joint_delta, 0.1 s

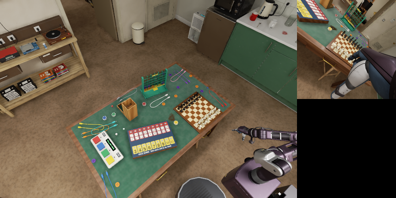R joints 55 118 -95 142 30 -27 59, 261 -354 248, 1 0 -100, 100 2 1, 61, tips 13 -11 103, 13 89 104, 5 36 63, -9 34 55, -18 32 50. Torso joints 754. Base. Camera 197 528 1472, 49 -33 -81, -55 -83 0

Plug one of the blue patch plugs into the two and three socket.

R533440488468512487466501t500500500i500500500m500500500r500500500l500500500
